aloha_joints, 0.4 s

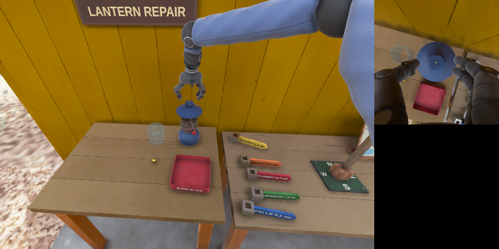R joints 112 10 -117 79 -60 8 -121, 968 62 335, 34 8 -94, 22 -97 0, 80, tips 0 -52 177, 15 50 178, -15 50 178. Torso joints 734. Camera 144 4 801, 77 7 -63, 8 -100 0
[1.959, 0.174, -2.040, 1.383, -1.052, 0.146, -2.117, 0.52, 0.000, -0.052, 0.177, 0.015, 0.050, 0.178, -0.015, 0.050, 0.178, 0.734]

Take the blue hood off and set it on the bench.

[1.930, 0.175, -2.049, 1.382, -1.033, 0.121, -2.118, 0.36, 0.000, -0.040, 0.177, 0.015, 0.038, 0.178, -0.015, 0.038, 0.178, 0.734]
